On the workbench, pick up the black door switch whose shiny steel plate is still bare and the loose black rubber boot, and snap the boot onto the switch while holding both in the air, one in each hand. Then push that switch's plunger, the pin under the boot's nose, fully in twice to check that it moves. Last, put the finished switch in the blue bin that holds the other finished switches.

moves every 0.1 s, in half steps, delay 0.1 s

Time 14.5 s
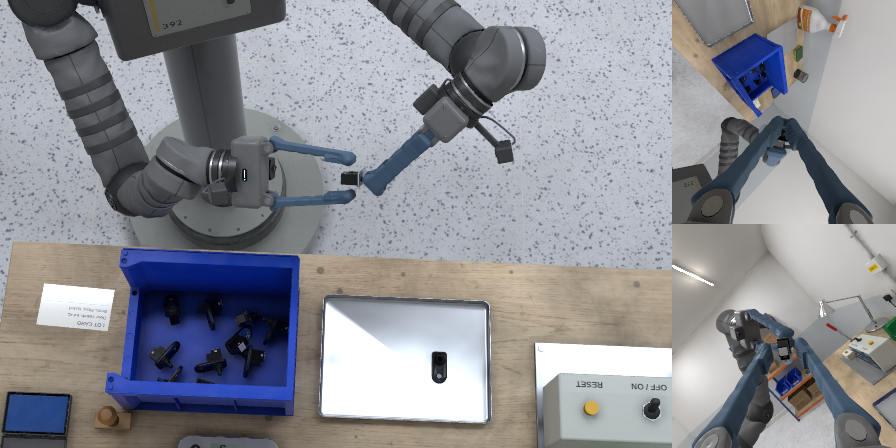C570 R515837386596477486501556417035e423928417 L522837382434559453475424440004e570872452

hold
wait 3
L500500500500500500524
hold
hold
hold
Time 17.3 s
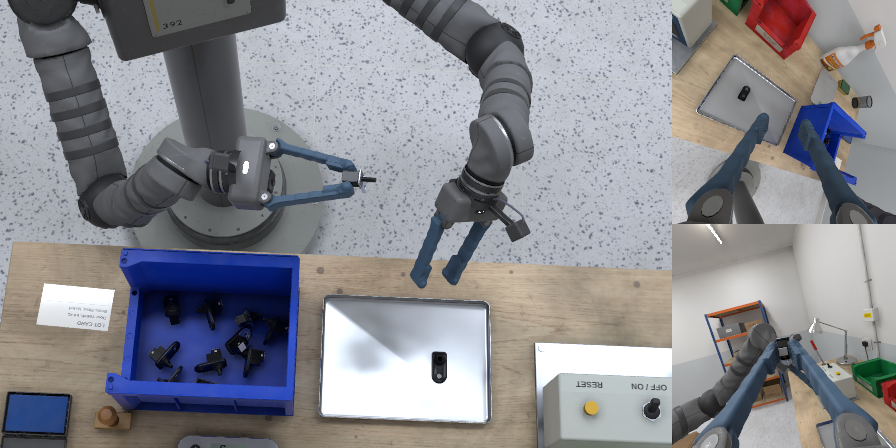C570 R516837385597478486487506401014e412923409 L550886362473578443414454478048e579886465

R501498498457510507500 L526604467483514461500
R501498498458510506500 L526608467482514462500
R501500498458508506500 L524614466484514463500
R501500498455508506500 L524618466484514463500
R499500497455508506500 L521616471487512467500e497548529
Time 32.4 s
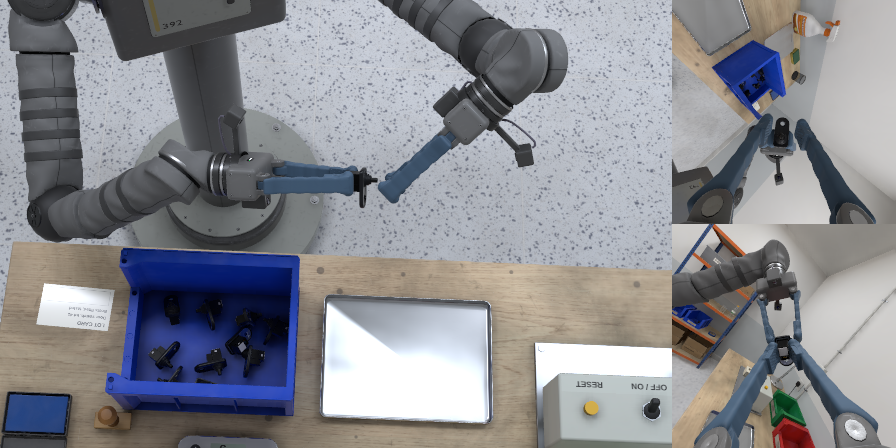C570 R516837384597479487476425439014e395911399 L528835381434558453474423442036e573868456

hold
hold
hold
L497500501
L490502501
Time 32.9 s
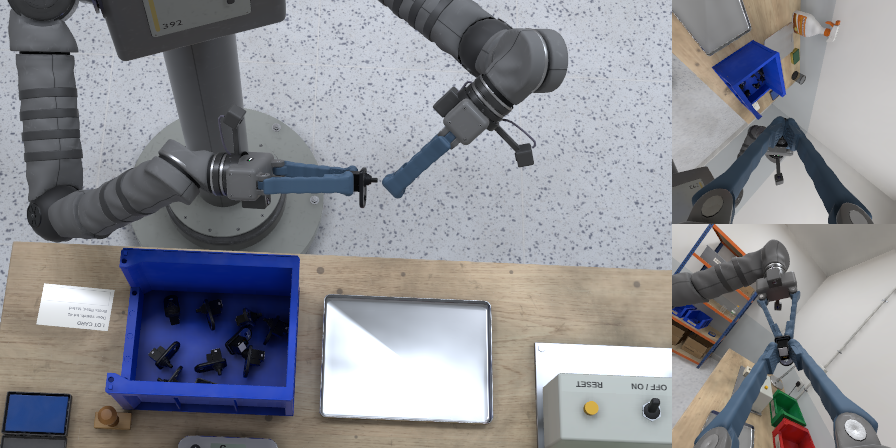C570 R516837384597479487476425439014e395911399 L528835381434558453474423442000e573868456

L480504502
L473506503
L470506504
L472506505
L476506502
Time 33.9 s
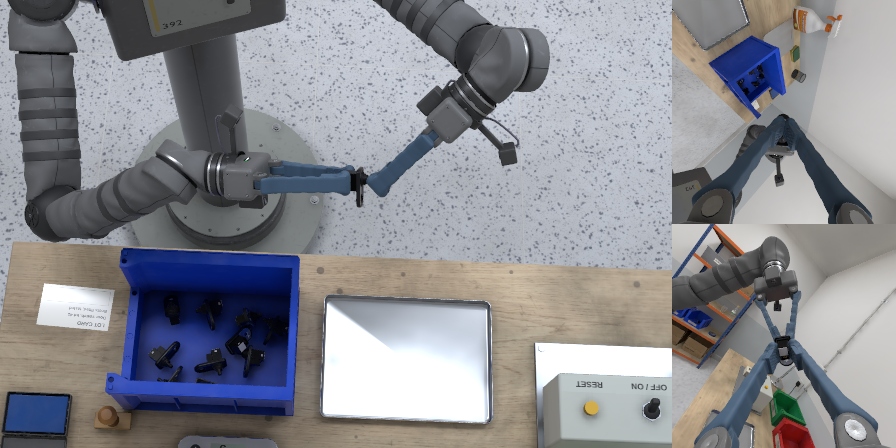C570 R515837384597479487476425439014e394911399 L523836381434558452474423442000e572871455

L530494496
L523496497
hold
L497500501
L483504502
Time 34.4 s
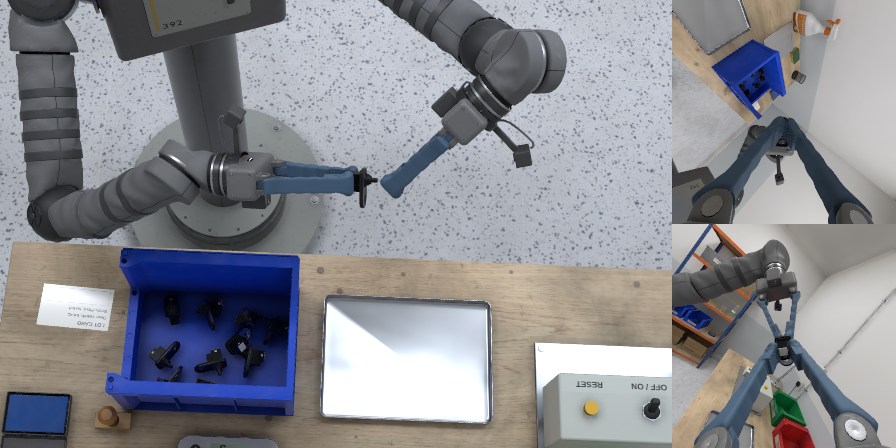C570 R516837384597479487476425439014e395911399 L528835381433558453474423442000e573869456

L473506503
L470506504
L474506506e489516487
L477504503
L483504502
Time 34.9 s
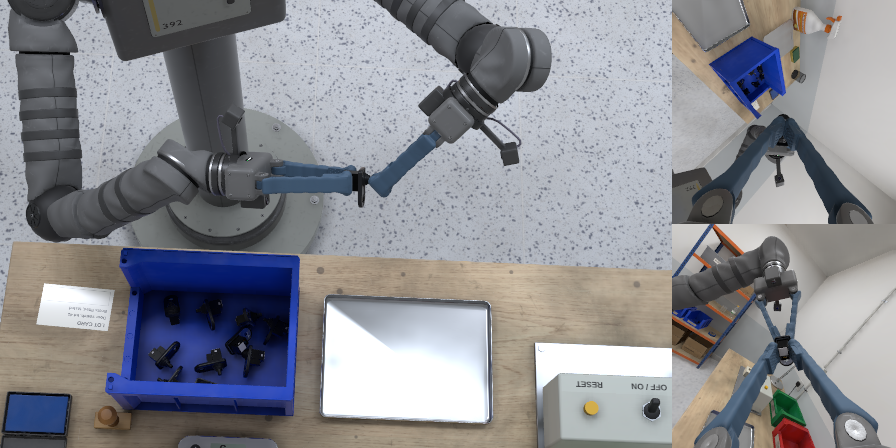C570 R515837384597479487476425439014e395911399 L523836381434558452474422442000e572871454

L486504501
L487504502
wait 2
R484508500503504506500 L512498500
R459518499506508513500 L539492500
R435534493510516522500 L576484509
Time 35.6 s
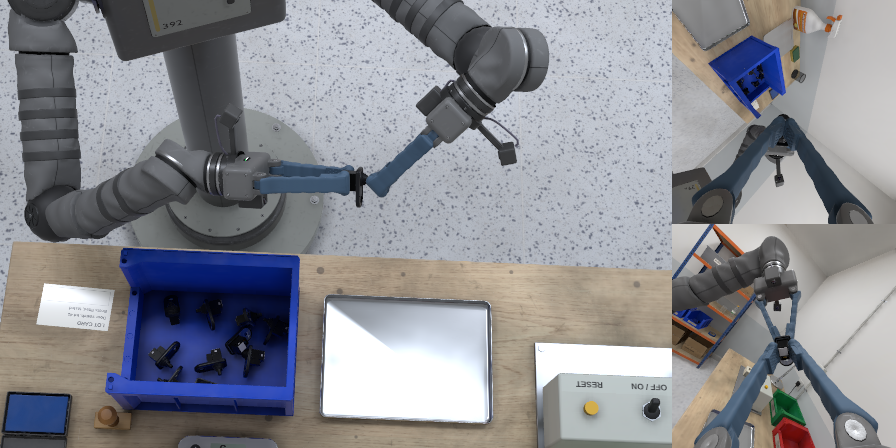C570 R514837384597480487476425439014e394911399 L523836381434558452474423442000e572871454

R426546485515520530500 L598480522500500500515
R429554480517522535500 L600480534
R433556476519522536500 L588484539500500500530
R437558473519524536500 L566490533
R438560471519524536500 L546492524500500500540
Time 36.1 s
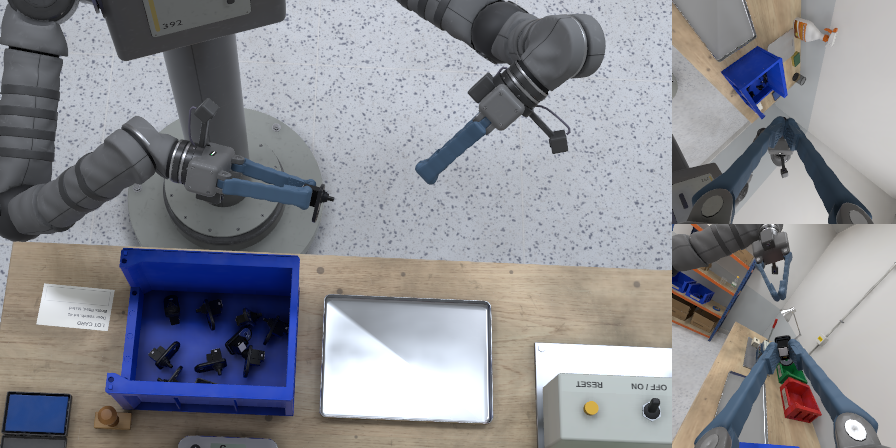C570 R500847381596502472482427434014e379906397 L542833386433558453474423442000e579865463

R438558471518524538500 L523496513500500500535
R437558473518524538500 L509498505500500500523
R439560474519524536500
R439560474519524536500
R437558473519524536500
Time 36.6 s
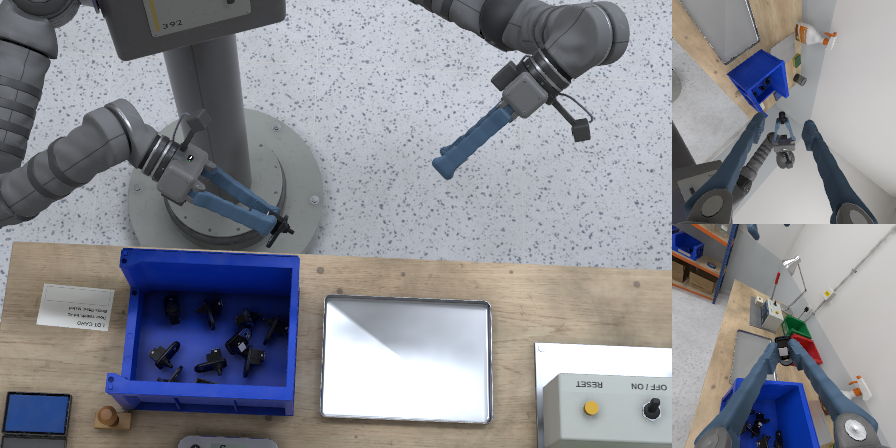C570 R486860376585532458488433427014e367893395 L548832389433557453474422442060e581863467

R436558475519524536500
R436558475519524536500
R436558475519524536500
R436558475519524536500
R436558475519524536500
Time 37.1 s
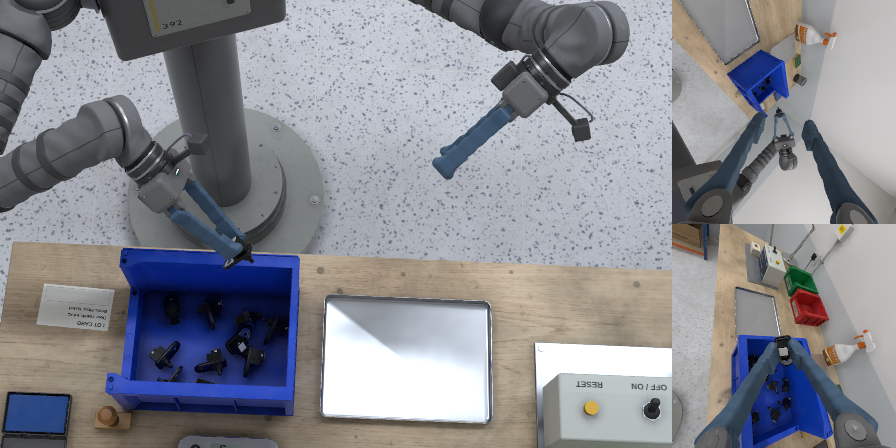C570 R472873370564558450491441420014e360880395 L548832389433557453474422442060e581863467

R436558475519524536500
R438556476519522536500e501460498
R441550478516520532500
R448544482514518529500
R461532487510514522500
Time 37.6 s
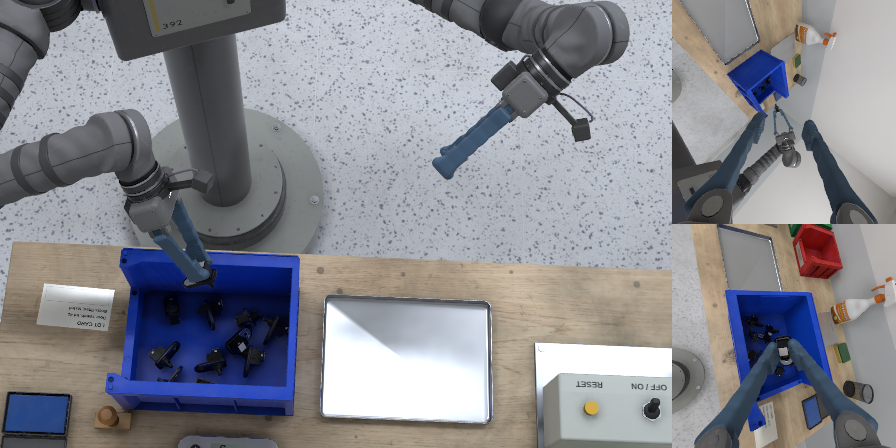C570 R457886364535580452491451413014e359870395 L548832389433557453474422442060e581863467

R473522491507510516500
R486512496504506509500
hold
hold
hold
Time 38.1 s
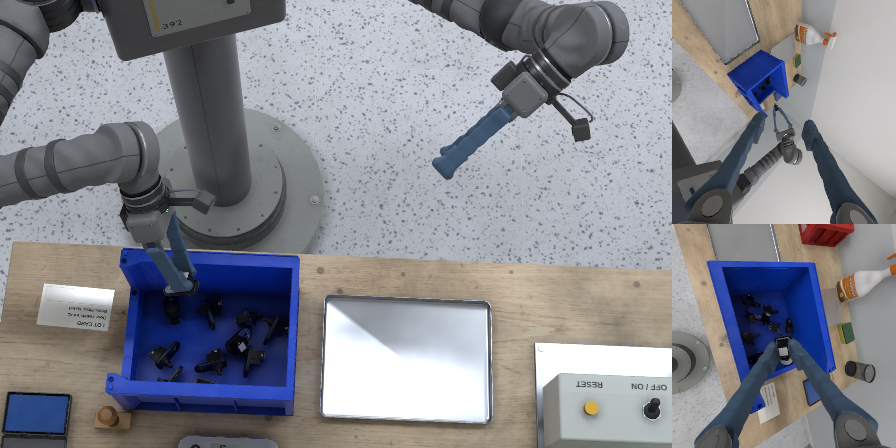C570 R452890363525585453490454412014e359867395 L548832389433557453474422442060e581863467

R497510494506498494500
R495524488513496489500
R490540481522492482500
R488548477526490478500
R484552475531488474500
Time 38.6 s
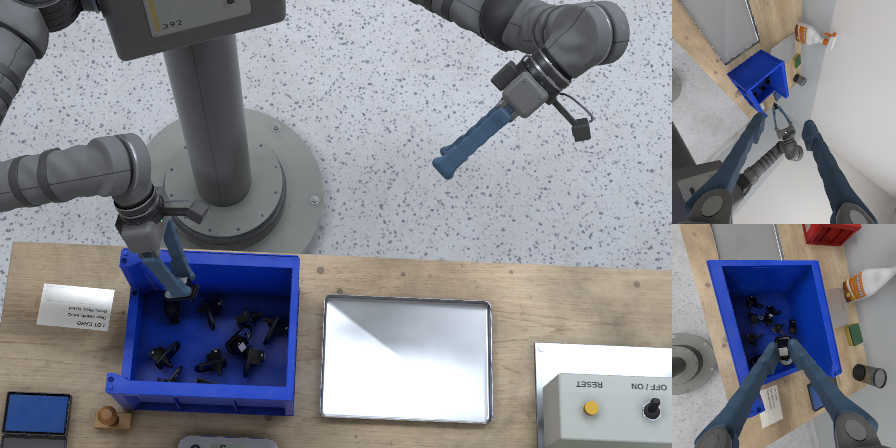C570 R451894361530586460489461409014e356872396 L548832389433557453474422442060e581863467

R483554474531490474500
R484558475531490474500
R487562474531490474500
R492574477529490477500e489568519
R496586479525492480500
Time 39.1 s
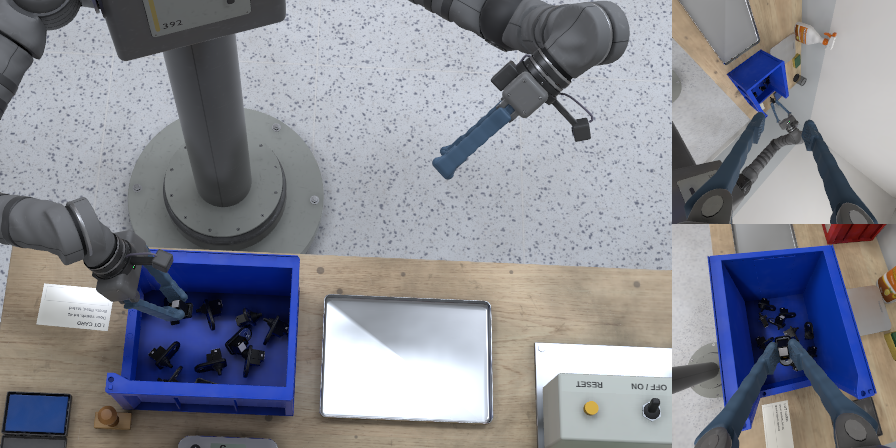C570 R448908355551585486493488401014e349890402 L548832389433557453474422443060e581863467

R505596487518494485500
R510600490510496490500
R516596496
R517590498
R516576500
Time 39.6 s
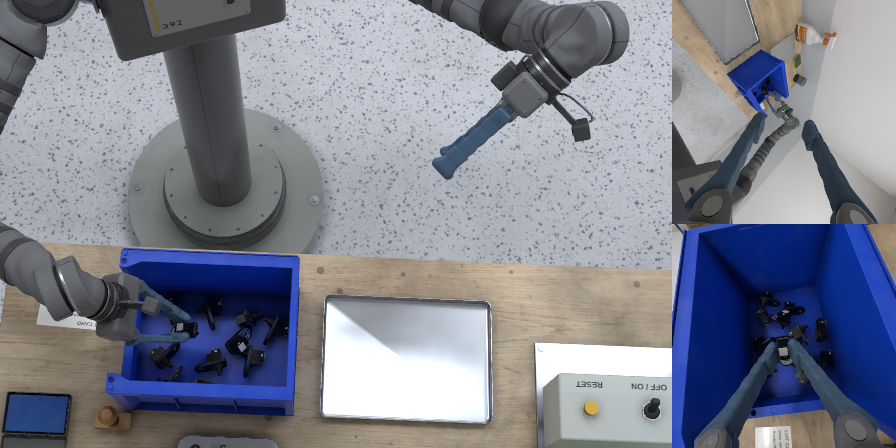C570 R449926352559581497496500400014e349900404 L548832389433557453474422442060e581863467

R513562498
R510544499
R507530500
hold
hold
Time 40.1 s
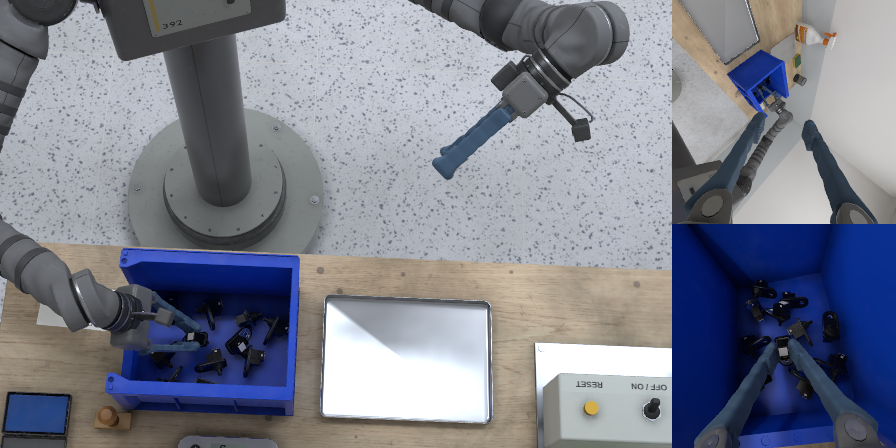C570 R452939352559581497496499400014e351906406 L548832389433557453474422442060e581863467

hold
R500502500500500500520
hold
hold
hold
R498494499
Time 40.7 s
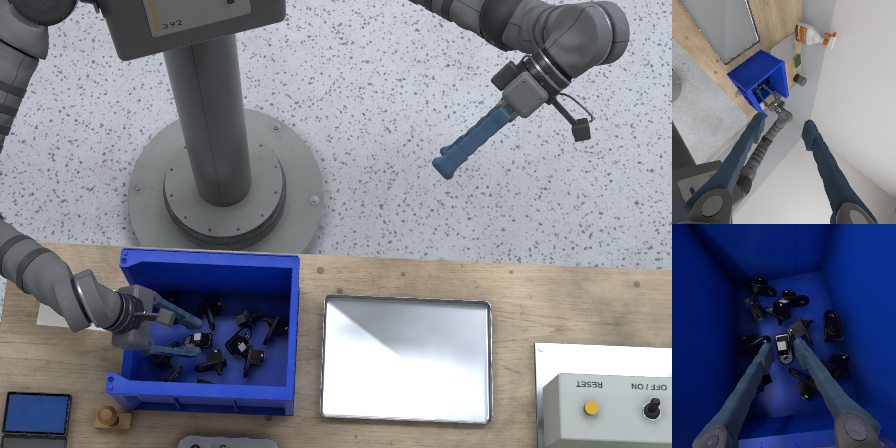C570 R452940352559581497496499400034e351907406 L548832389433557453474422442060e581863467

R493472500
R488444500
R481410501e491462488
R476388502e490450485
R469372501e488440484
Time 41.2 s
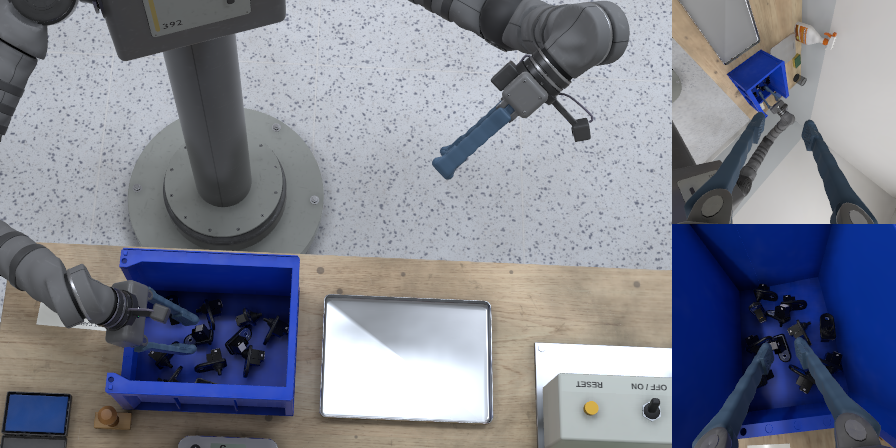C570 R450932352559581497496499400034e350903405 L548832389433557453474422442060e581863467

R464370502e487434486
R460372502
R455376502502500501508
R456384500
R461400500503500499517
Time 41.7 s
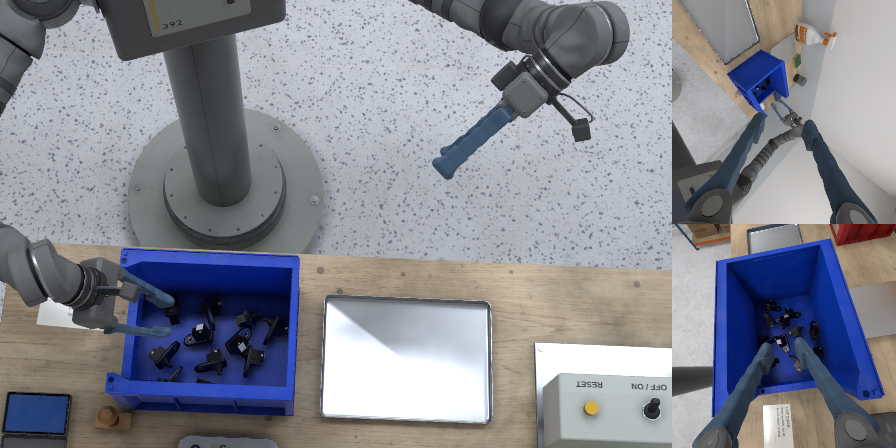C570 R442904353559581497496499400034e347889403 L548832389433557453474422442060e581863467

R469426501
R478450501500500500509
R490474501
hold
hold
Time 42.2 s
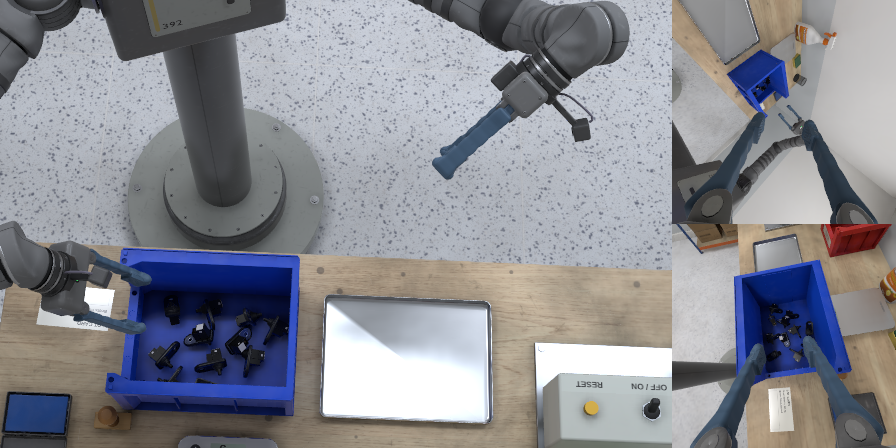C570 R436888353559581497496500400060e345879402 L548832389433557453474422442060e581863467

hold
hold
hold
hold
hold
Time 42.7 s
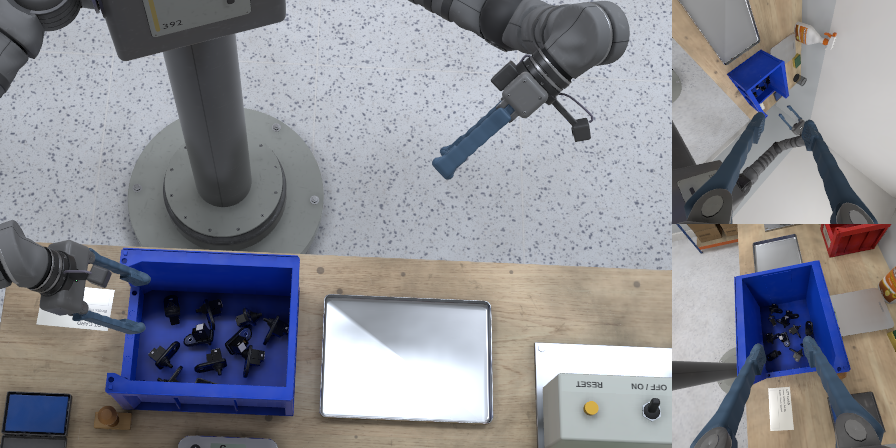C570 R436888353559581497496500400060e345879402 L548832389433557453474422442060e581863467

hold
hold
hold
hold
hold
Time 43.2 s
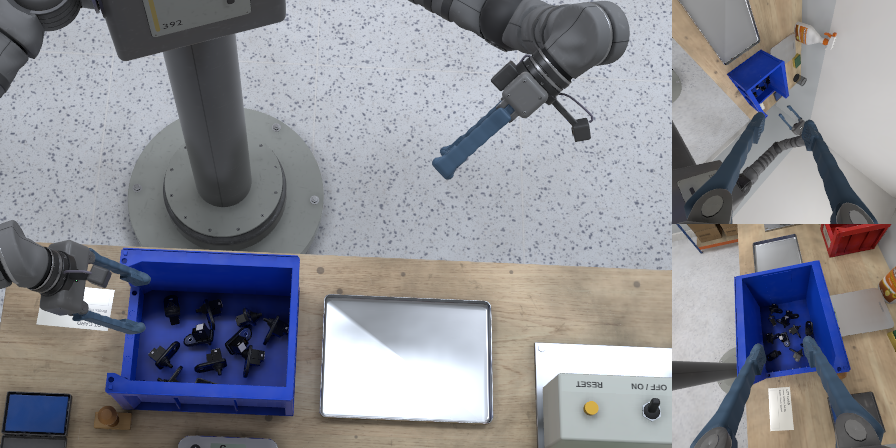C570 R436888353559581497496500400060e345879402 L548832389433557453474422442060e581863467

done
